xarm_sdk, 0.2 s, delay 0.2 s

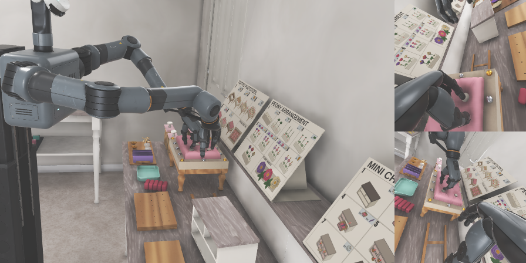R 650 11 278, 0 0 -100, 23 97 0, 76, tips 17 1 124, 28 93 125, 6 93 125, -13 40 66. L 567 273 193, -5 13 -99, -83 54 12, 15, tips 17 -23 123, 25 -65 124, 6 -44 75, -13 -40 66. Base. Camera 677 -1238 759, -5 95 -32, 99 8 8
right.set_servo_cartesian([649.8, 10.7, 277.6, -180.0, -0.2, 166.8])
right.set_gripper_position(674)
right.move_thumb(17.2, 0.5, 123.6)
right.move_index(27.8, 93.1, 124.6)
right.move_middle(5.6, 93.3, 124.7)
right.move_ring(-13.1, 40.0, 66.3)
left.set_servo_cartesian([567.3, 273.1, 193.5, 173.4, 4.4, -123.4])
left.set_gripper_position(129)
left.move_thumb(17.3, -23.2, 123.5)
left.move_index(25.1, -64.7, 124.0)
left.move_middle(5.6, -43.9, 74.8)
left.move_ring(-13.1, -40.3, 66.3)
base.move(0.0, 0.0, 0.0)

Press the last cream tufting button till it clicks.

right.set_servo_cartesian([652.2, 12.0, 276.5, -179.9, -0.3, 166.8])
right.set_gripper_position(675)
right.move_thumb(17.7, 0.6, 123.7)
right.move_index(27.7, 93.2, 124.6)
right.move_ring(-13.1, 40.0, 66.4)
left.set_servo_cartesian([559.3, 283.1, 212.4, 172.0, 4.2, -123.4])
left.set_gripper_position(395)
left.move_thumb(16.8, -8.9, 123.5)
left.move_index(28.5, -99.2, 123.3)
left.move_middle(5.6, -44.1, 74.0)
left.move_ring(-13.3, -40.4, 65.8)
base.move(-0.1, 0.0, 0.0)
